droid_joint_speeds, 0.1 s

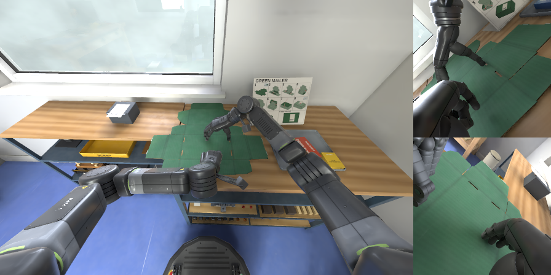R joints 65 16 -46 63 79 -79 -60, 581 -54 15, 7 3 -100, 1 100 3, 92, tips 15 -7 124, 21 101 125, 4 100 125, -12 101 122, -28 100 105. L joints 60 18 -81 121 11 -95 75, 415 -36 15, 19 -4 -98, -96 21 -19, 36, tips 15 -11 113, 15 -82 114, 6 -43 74, -10 -40 66, -22 -39 59. Torso joints 232. Base. Head 0 42. Camera 122 -1 519, 68 0 -73, 0 -100 0

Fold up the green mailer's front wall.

[0.00, 0.00, 0.00, 0.00, 0.00, 0.00, 0.00, 0.06, 0.000, 0.000, 0.000, 0.000, 0.000, 0.000, 0.000, 0.000, 0.000, 0.000, 0.000, 0.000, 0.000, 0.000, 0.000, 0.01, 0.02, 0.04, -0.14, 0.03, 0.14, -0.06, 0.62, 0.000, 0.000, 0.000, 0.000, 0.000, 0.000, 0.000, 0.000, 0.000, 0.000, 0.000, 0.000, 0.000, 0.000, 0.000, 0.000, 0.000, 0.000, 0.00, 0.00, 0.00]
